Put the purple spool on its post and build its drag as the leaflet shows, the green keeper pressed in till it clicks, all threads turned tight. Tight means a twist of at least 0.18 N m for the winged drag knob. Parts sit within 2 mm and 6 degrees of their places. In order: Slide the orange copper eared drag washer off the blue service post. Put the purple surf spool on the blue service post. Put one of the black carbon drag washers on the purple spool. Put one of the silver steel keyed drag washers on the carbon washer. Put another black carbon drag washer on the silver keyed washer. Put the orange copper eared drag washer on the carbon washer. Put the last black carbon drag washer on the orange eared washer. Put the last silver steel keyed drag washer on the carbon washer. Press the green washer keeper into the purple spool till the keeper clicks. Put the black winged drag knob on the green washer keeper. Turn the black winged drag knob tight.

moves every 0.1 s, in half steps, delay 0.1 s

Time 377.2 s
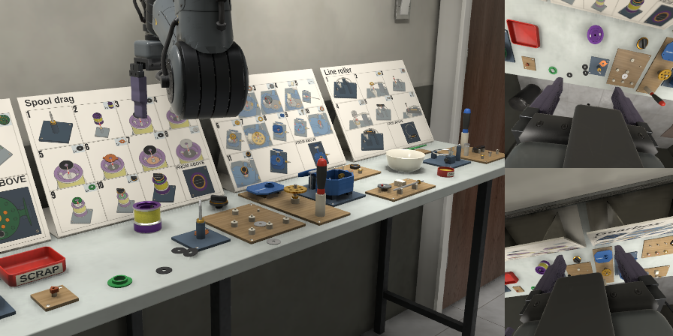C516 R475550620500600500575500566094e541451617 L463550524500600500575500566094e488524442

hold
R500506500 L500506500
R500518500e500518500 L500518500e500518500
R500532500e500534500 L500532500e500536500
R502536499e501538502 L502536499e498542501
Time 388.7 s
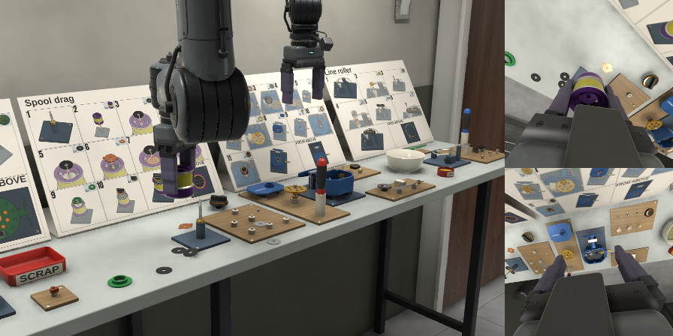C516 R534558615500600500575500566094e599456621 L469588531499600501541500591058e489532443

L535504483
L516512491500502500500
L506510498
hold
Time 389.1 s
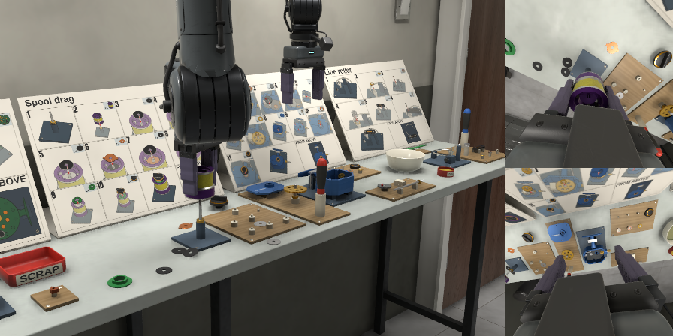C516 R534558615500600500575500566094e599456621 L478588527500600500546500589058e489531438

hold
L500500500
hold
L499506498
L499510498
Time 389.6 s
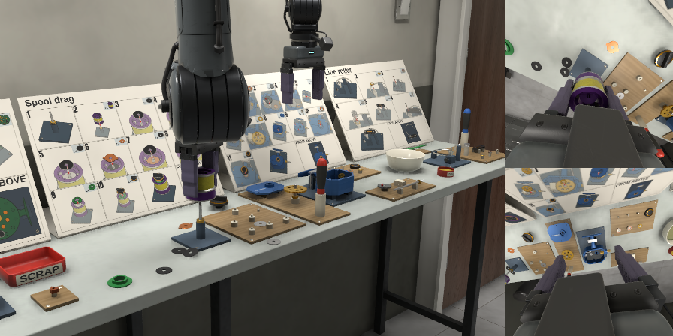C516 R534558615500600500575500566094e599456621 L478588527500600500547500588058e489531437

L500514500
L500520500
L500534500
L499546498
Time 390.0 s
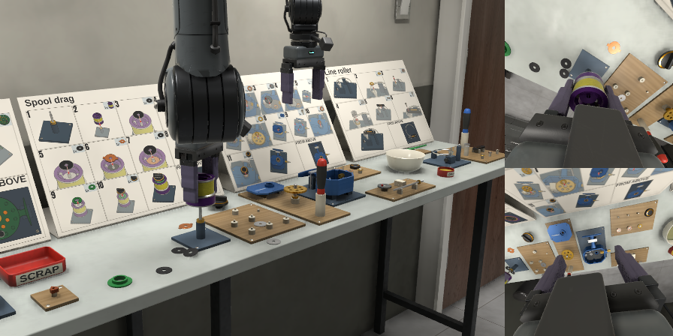C516 R534558615500600500575500566094e599456621 L478592527500600500547500588058e487531437

L500548500
L501544502
L500532503
L501520502500500500513
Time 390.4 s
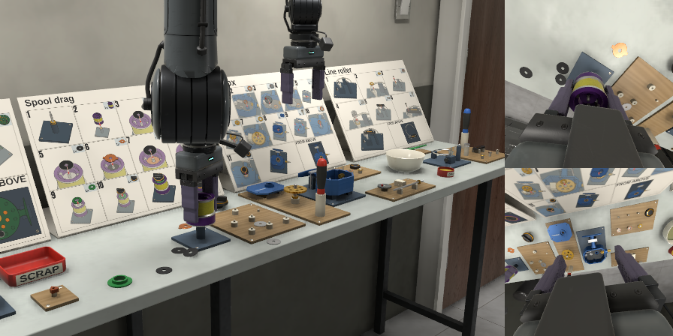C516 R533558615500600500575500566094e599456621 L478602526500600500547500589058e483531438

L501510502
hold
hold
hold
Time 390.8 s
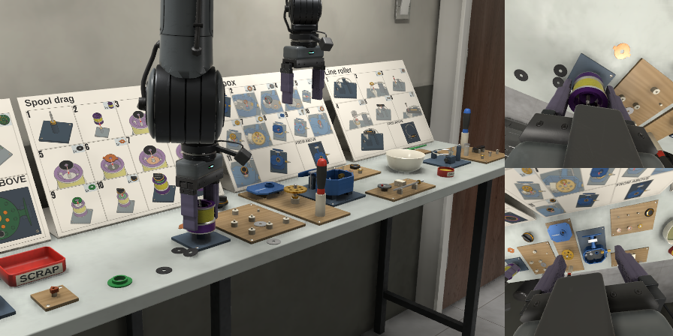C516 R534558615500600500575500566094e599456621 L478605526500600500547500588070e482531438

hold
hold
hold
L500474500
L499448498500500500467
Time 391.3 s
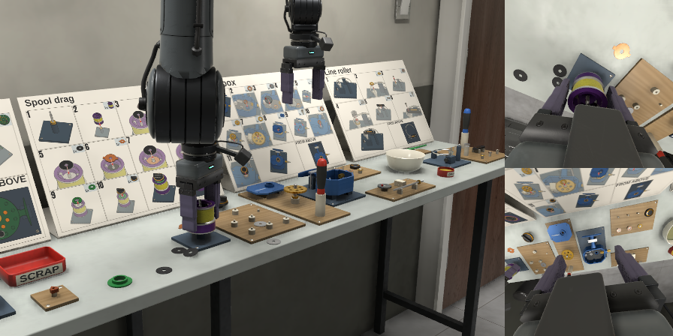C516 R534558615500600500575500566094e599456621 L478605526500600500547500589071e482531438

L494432484
L487430464500504500500
L476458433500508500500
L464498407497510500500
